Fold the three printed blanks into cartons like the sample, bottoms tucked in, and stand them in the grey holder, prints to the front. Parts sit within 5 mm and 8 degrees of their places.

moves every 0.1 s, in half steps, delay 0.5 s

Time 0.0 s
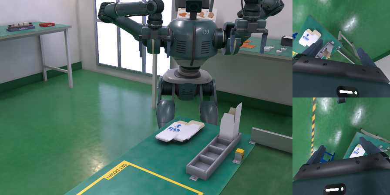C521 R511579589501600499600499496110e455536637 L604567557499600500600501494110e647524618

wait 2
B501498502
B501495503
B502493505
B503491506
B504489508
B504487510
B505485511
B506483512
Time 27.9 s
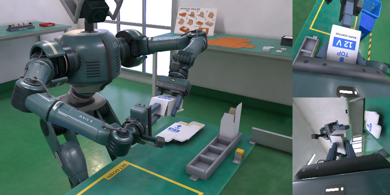C521 R511596479551495586503600504027e417574457 L515603487463569438414500552063e559562592

R504510507503498497500
R505508509
R504506507502500499500
hold
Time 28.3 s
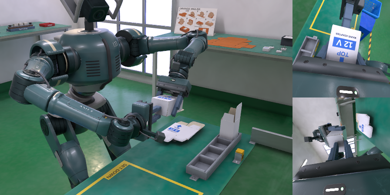C521 R512598480550513585494599489023e417568457 L515603487463569438414500552063e559562592

R497502500497500503500 L496494495498500501500
R493502492492498507500
R490500485487500509500
R489498481484500509500
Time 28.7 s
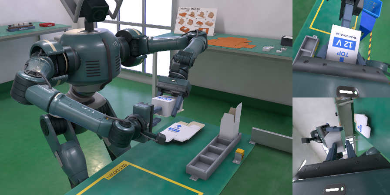C521 R512600480550511586495599490028e417570457 L516604487463570438414500551063e559562592

R493496485487500506500
hold
hold
hold
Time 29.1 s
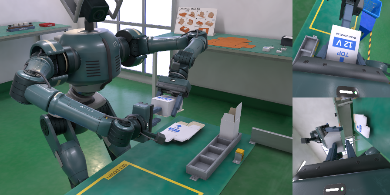C521 R511600479550516585492599486027e417568457 L515603487463569438414500551063e559562592

hold
hold
hold
R495498491500500500540 L508502503502506490500
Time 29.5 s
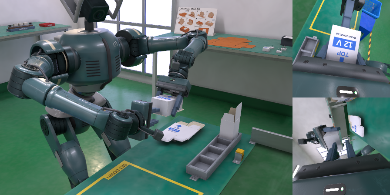C521 R510600477549524584489597479027e416565457 L515603487463569438414500551063e559562592

R487494479500500500540 L516506507504512480500
R474490464496496495540 L528510511507520468500
R465490459488490489539 L537514513509528455500
R468496472477484483500 L544514515511532448500
R474502491471480478500e498486501 L547514515511532448500e486464483
R480506504468476475500e500484503 L547512515511532448500
R482510510465474472500e497484503 L547512515511530448500
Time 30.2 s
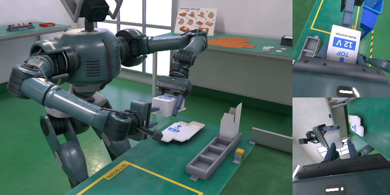C521 R508599474549524584489597479045e415565457 L518604488466574442418507557063e559560591

R484510511465474472500e493488501 L546512513511530448500
R482510510464476473500 L547510515511532448500
R484510509464476473500 L549508514513532447500
R484510509465474472500 L547508512511532448500
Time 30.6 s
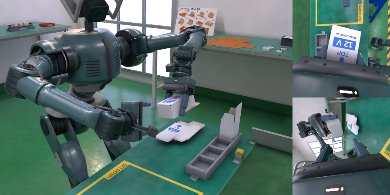C521 R502598469543532585506592462079e414563457 L527607491484587454440529575063e556554588

R482510507465474472500 L546508511511532448500
R482510507467474473500 L546506511511530448500
R485510507465476475500 L546504511511530448500
R485510507464476473500e476484502 L546506511511532448500
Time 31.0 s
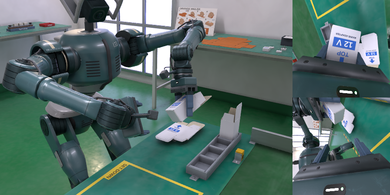C521 R498600472535547581532575443079e411561457 L537609494509592462473539588063e553548586

R485508507465476472500e471484503 L546504511510532450500
R485508507465474472500 L545502509511532448500
R487508506467476473500 L545502506511530448500
R488506505469478476500 L542502506511530451500
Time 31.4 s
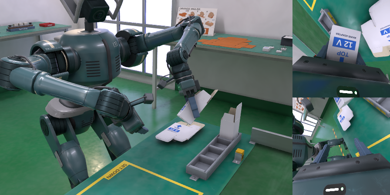C521 R495603473531560574558550435079e407559457 L547611496536586464510535593063e551545585

R493504504479484484500 L531502505507524462500
R494504502487490490500 L520500504505516475500
R497502500493496495500 L510500502502506487500
hold
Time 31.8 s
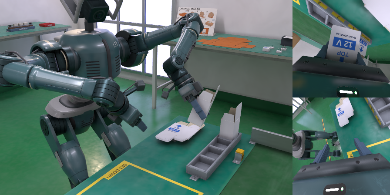C521 R491605475533573560578514439079e400556458 L558612498559569458546514588063e550542585

L500500500500500500500
hold
hold
hold
